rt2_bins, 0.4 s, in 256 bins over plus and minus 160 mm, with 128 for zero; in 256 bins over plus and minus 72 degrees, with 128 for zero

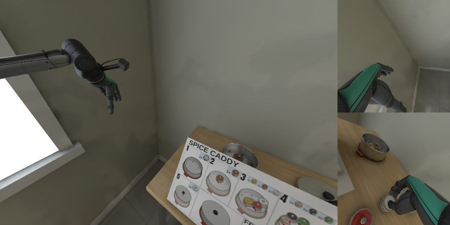R 138 -582 960, 4 -1 -100, 96 -27 4, 13, tips 15 33 125, 24 61 125, 7 61 125, -9 40 66, -22 39 59. L 553 150 1238, 0 0 -100, -100 0 0, 96, tips 15 12 123, 21 -106 124, 4 -106 125, -13 -107 122, -28 -104 102. Base. Camera 97 -13 1461, 84 -13 -53, -15 -99 0

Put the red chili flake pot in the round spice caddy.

0 92 162 115 128 128 112 220 128 128 128 128 128 128 128 128 128 128 128 128 128 128 128 128 128 128 128 128 128 0 128 128 128 128 128 128 128 128 128 128 128 128 128 128 128 128 128 128
